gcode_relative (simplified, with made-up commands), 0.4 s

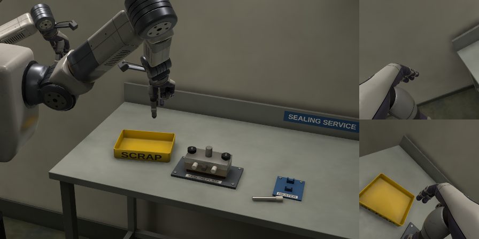R 360 -423 217, 0 0 -100, 100 1 0, 76, tips 15 1 124, 24 90 126, 6 93 125, -10 40 66, -21 39 60. L 625 -10 252, 0 0 -100, -100 0 0, 96, tips 15 12 123, 21 -106 124, 4 -106 125, -13 -107 122, -28 -104 102. Base. Camera -1049 -684 888, 89 12 -45, 14 -99 3

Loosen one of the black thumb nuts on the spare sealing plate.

T1 G91 G1 X-3.3 Y-25.5 Z-16.6 A0.1 B0.0 C4.1 S40.9
T1 M100 (thumb) 0.0 13.7 0.2
T1 M100 (index) 0.0 -14.3 0.1
T1 M100 (middle) 0.9 -15.5 0.0
